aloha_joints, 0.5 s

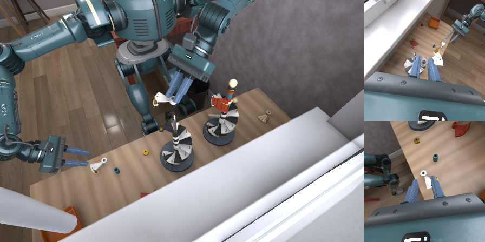R joints 70 85 -88 75 -39 71 -96, 425 -467 66, 25 67 -70, 94 -35 0, 32. L joints 111 8 -96 71 -59 50 -15, 533 -150 305, 19 -68 -71, -96 -27 0, 18. Torso joints 302. Base. Camera 833 -307 677, -49 29 -82, 53 85 -1
[1.930, 0.132, -1.671, 1.237, -1.033, 0.871, -0.265, 0.17, 1.229, 1.478, -1.540, 1.308, -0.680, 1.235, -1.675, 0.29, 0.302, 0.000, 0.000, 0.000]

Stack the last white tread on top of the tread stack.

[1.876, 0.023, -1.648, 1.021, -1.015, 0.921, -0.370, 0.00, 1.174, 1.438, -1.558, 1.394, -0.680, 1.085, -1.644, 0.29, 0.302, 0.000, 0.000, 0.000]
